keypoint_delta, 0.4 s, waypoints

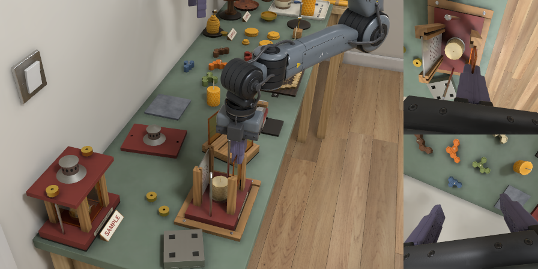R -19 605 1498, 0 100 0, 29 0 -96, 94. L 81 699 840, 0 100 0, 94 0 -33, 2. Base. Camera 869, 0 60 80, 100 0 0

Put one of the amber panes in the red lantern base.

R500501500 L500536500496501502505501499 B500500500
